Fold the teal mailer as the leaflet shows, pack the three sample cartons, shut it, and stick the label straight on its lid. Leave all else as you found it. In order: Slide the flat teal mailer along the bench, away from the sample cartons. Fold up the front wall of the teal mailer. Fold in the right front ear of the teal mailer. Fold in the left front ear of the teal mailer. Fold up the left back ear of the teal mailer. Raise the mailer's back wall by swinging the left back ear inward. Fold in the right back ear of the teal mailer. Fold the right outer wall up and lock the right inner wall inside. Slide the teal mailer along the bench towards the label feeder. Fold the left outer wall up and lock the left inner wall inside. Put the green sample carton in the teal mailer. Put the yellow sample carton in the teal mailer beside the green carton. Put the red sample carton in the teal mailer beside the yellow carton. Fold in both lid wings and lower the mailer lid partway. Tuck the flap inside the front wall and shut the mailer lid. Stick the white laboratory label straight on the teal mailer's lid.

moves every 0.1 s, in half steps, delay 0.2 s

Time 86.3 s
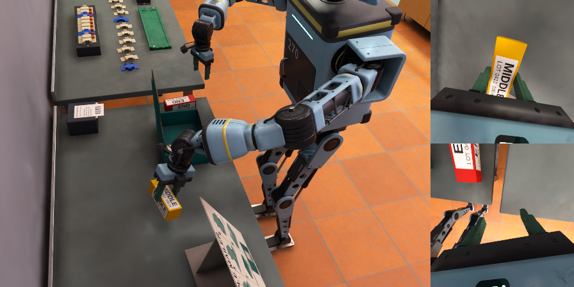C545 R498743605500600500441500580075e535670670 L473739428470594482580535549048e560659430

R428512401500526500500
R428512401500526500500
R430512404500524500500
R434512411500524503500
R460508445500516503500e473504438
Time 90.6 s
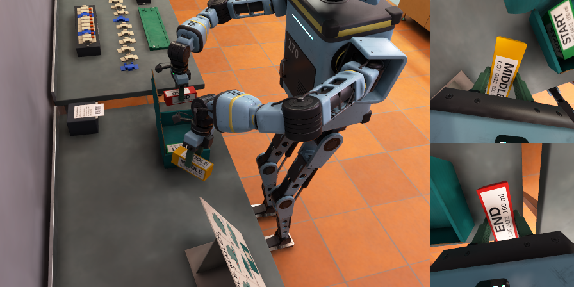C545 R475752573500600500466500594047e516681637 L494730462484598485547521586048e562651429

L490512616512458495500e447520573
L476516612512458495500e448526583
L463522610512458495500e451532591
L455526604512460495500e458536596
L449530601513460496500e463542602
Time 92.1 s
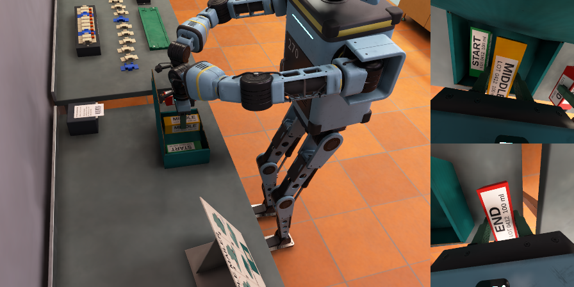C545 R475752574500600500466500594047e516681637 L480741517500600500477500597048e539665472

L500564500
L501560501
L501546501
L500528500500500500510
L499512499
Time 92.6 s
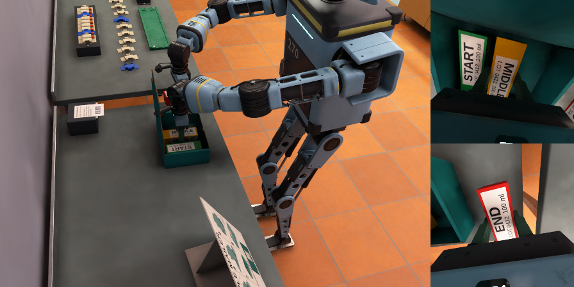C545 R475752574500600500466500594047e516681637 L480759516500600500477500597048e541677479

L501508499
hold
hold
hold
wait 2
L499496499
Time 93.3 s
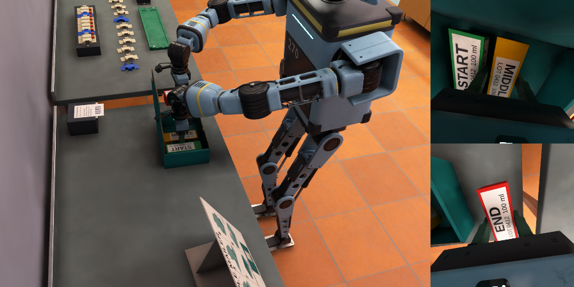C545 R475752574500600500466500594047e516681637 L479762516500600500477500597058e541678479

hold
hold
L501500499
hold
L500496500
L500472500e493474487
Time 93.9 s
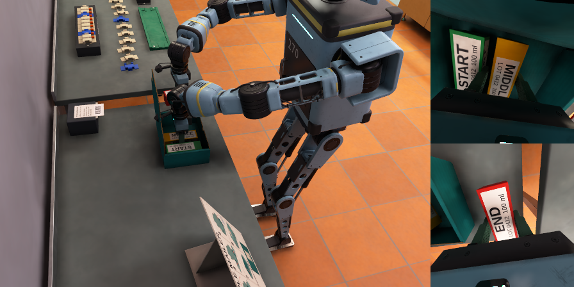C545 R475752574500600500466500594047e516681637 L479761515500600500477500597058e541678479

L500442500
L500412500
R502492496 L503402492500500500497
R508468471500502500500e488482484 L510424455
R518440440500506500500 L519460414500500500497
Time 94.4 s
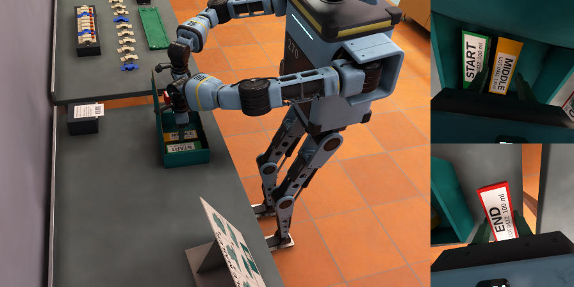C545 R475752573500600500466500594047e516681637 L479750515500600500477500597058e540670474

R519434417501506499500 L526494392e526480408
R515444407501506499500 L529512387501500499497e533490412
R508464403500508500500 L529520387e539500418
R501484398500508500500 L524520393499500499497e537504428
R494506396500508500500 L515514434
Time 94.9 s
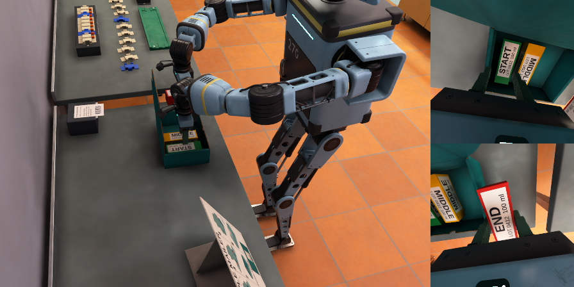C545 R479739558500600500470500596047e512676627 L485740494499600500477500597049e545662453

R490518403500506500500 L504506478500500500497
R491512440
R497504481499502501500
hold
L501500501
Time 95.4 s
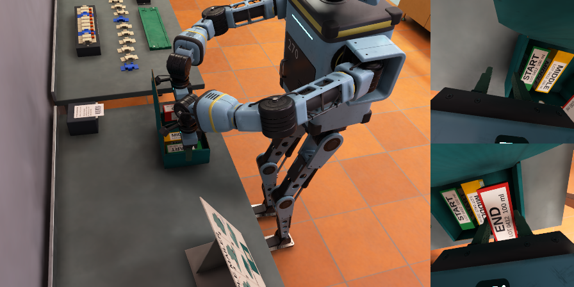C545 R478740533500600500476500597047e510677603 L488743479500600500477500597043e551662443

hold
R499500499 L501500499500500500497
R494510497
R487528495 L500500500
R487548495
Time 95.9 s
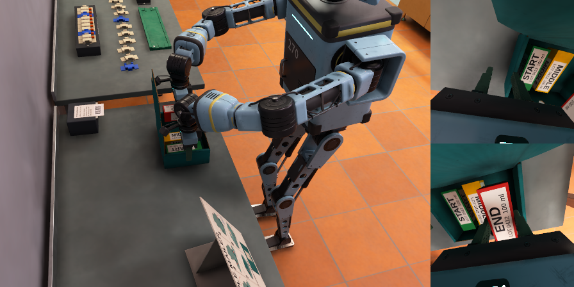C545 R478740533500600500477500597047e510678603 L488743480500600500477500597040e551662443

R493560495
R497564500
R500564500
R501554501
R500536500e508510488
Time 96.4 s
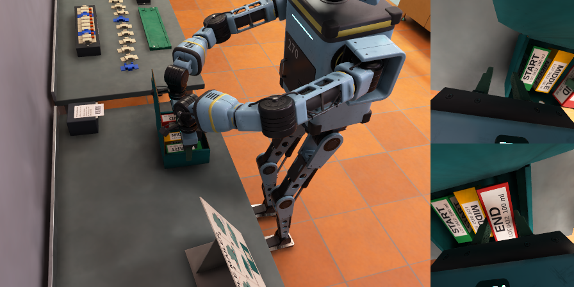C545 R476753532500600500477500597047e513684599 L488743480500600500477500597040e551663443

R500520500500500500511e503502492
hold
hold
R500500500
hold
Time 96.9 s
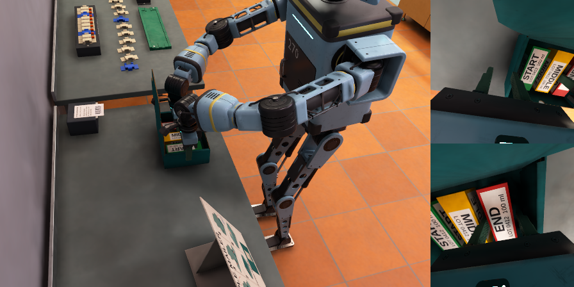C545 R476762533500600500477500597058e515687596 L488743480500600500477500597040e551662443

hold
hold
R500470500 L495472488501528501500
R500438500 L488444475504558504500
R497410500 L486428470505570509500
R503402503500494500496 L486434470504568507500
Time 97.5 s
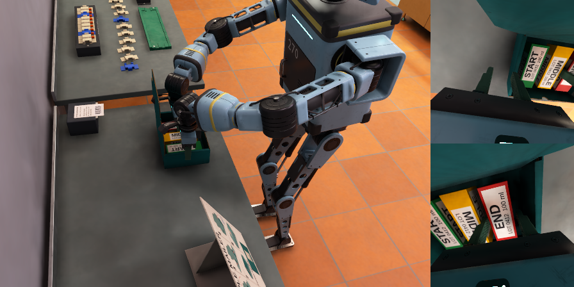C545 R476758532500600500477500597058e514686597 L487739478499600501491499600040e551662442

R494404520491472505500e479454557 L481436471505568506500e511470482
R487416539483446511500e485460590 L477436472505570506500
R484426550477434513500e493468602 L473436476504570507500
R482424552475432515495 L467434479504570507500
R481428550477432513500 L462438489504570507500
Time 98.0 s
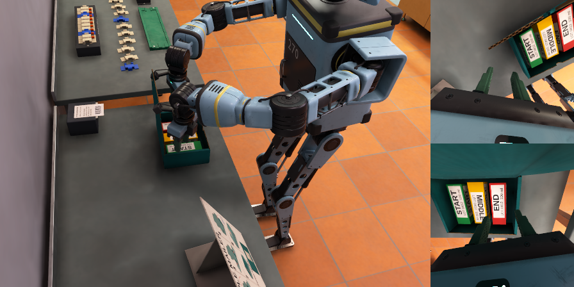C545 R474734538496599491451506587054e510675610 L483721470495600508554496584040e555654436

R475428550478432515497 L458442498504570507500
R467432550478432515500 L456442511504570507500
R460440551477434513497 L461446520504564507500
R450454549477434513500 L475466515501542504500
R442468543478436515500
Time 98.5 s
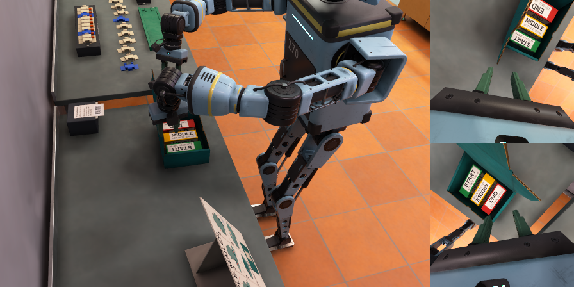C545 R467714551497594467408511539043e511669632 L472705469495599516594499535040e551651442

R438486530481440515500
R436498519482446513500
R443504512485454511500
R469504507493474507497 L500500500
hold
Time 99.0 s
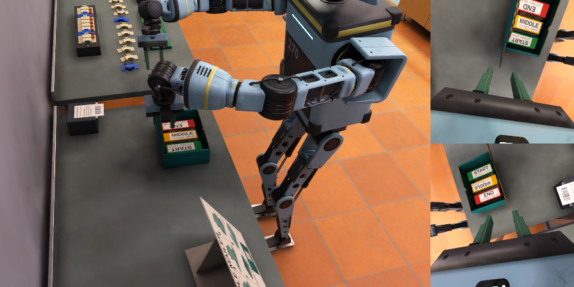C545 R451709560510587451401502484043e511669631 L470702470496599517597500523040e548649447

R500500500
R500500500500500500500
hold
hold
hold
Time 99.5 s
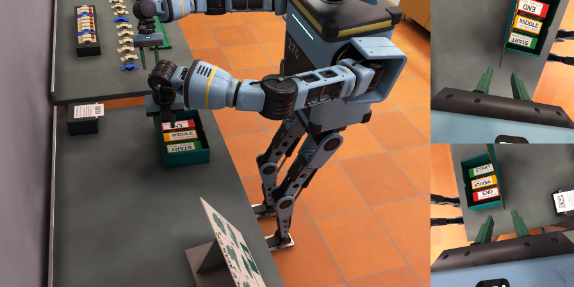C545 R449709561513586450403500476040e509668625 L470702470496599516597500523040e548649447

hold
R505532479 L498536507501500499500
R506562459500500497491e498520469 L495570515502500496491e489530518
R507570458e499524466 L495578515e489534518
R504548469500500500475 L497554511500500500483e495524510
R506526483 L501532507
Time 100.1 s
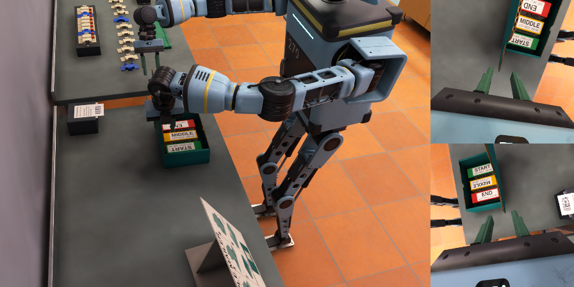C545 R450717557514586450403502476039e509671622 L470710472498598517597498523031e547653449

R505512493500500500484 L501516504500500500484
R500502500
hold
hold
R501502501500502500500 L504500502500496500500
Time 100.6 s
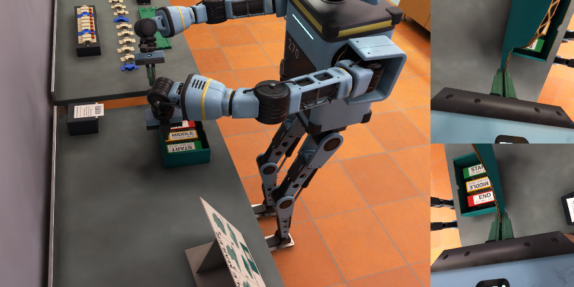C545 R451723552513586450403501476003e510674619 L469718473498599517597498524002e546657451

R510502502501516501500 L511500503500482503500
R521502505500534506500 L521500508500468506500
R531504504498546507500 L529502511500456508500
R535504503497556506500 L533502516501446507500
R540506499498562504500 L533504518501440507500e529484460
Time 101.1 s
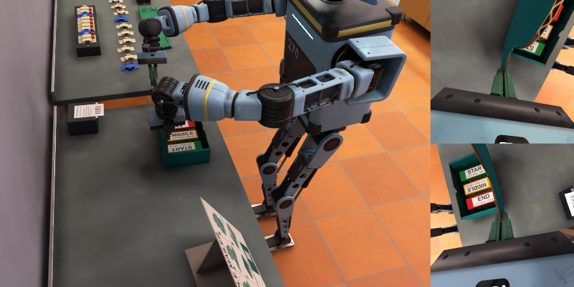C545 R453723553505586449401499488003e511676627 L471718474493599516593501536002e549656445

R541510495496564504500e530526551 L532506523502436509500e524480467
R541512492493564507500e533554530 L532506525504436510500
R543514488491564508500e535576509 L531510528505434514500
R543518485490564509500e531574493 L531512531506434516500e513518485
R542520480485566511500 L531514534508434517500e512548489
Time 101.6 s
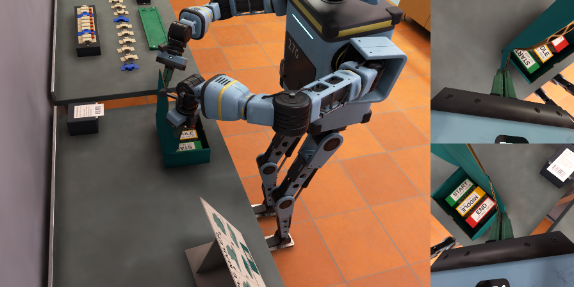C545 R462724552468582452410491543003e520683645 L480719479476597508560508580002e557652434

R539524478482566513500 L527516535510434520500e504552499
R535526476478562515500 L524520535512438525500
R532530476477558519500 L524522535513442529500
R531536480475548523500 L526528531511452533500
R529540487476536530500 L524534526508464539500
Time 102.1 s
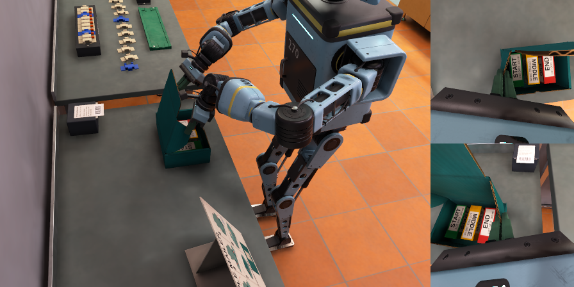C545 R473728548432567470453492588003e528702638 L488722487455589493501508600002e560661431

R526548495480520537500 L526542519501482543500
R521550502486506540500e551540508 L528546512494496544500e510560507
R518548505491500538500e539526510 L525544510493502539500e511554509
R513542505496500531500 L518538508493502531500e509546510
R507526502499500517500 L510522505494504517500
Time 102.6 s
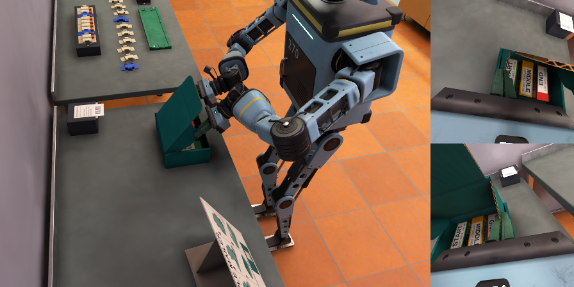C545 R481738545407530479479503598003e544720633 L496734493424562480473498596002e561679434

R503514500 L504508502496504504516
L501498501499506499500
L507496502497506497520
L527484500
L547470501497502497506
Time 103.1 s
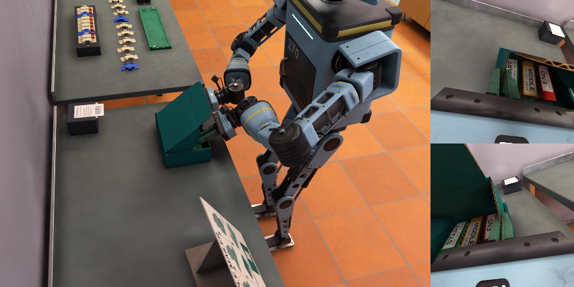C545 R482741545404518478478503598003e546721633 L498737494417553480475499597018e562682435

L540462482495524483500e528446450
L523462460489548464506e550396419
L512464448488558457500e566380418
L513466450488558457508e563388436
L507466461490554460500e547400462
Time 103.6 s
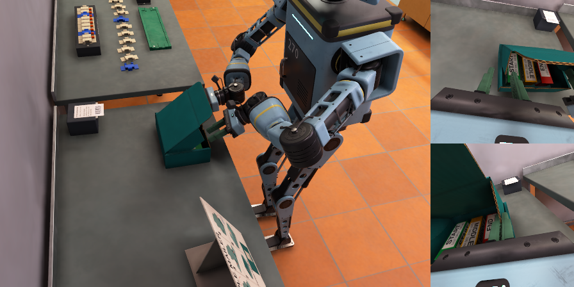C545 R482742545404517478478503598003e546721633 L506730490423563491494506600036e569671425

L497468476492548464500
R500506500 L489468483491544470512
L482472492490542468500e482448516
L470470503490542468500e465470527
L466470513491542467511e450480538
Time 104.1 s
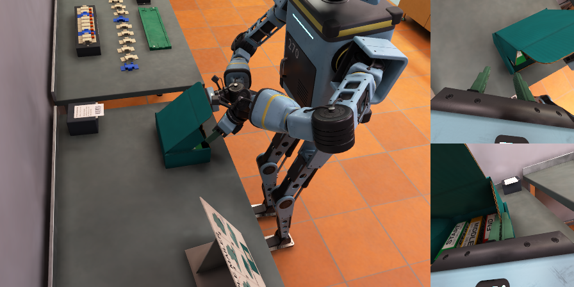C545 R482742545404518478478503598003e546721633 L508721482451586516543508590057e579646416

L462468518490548466500
L458466525488556460500
L457468539489556458507
L464480558493546466500
L472494572493538474505
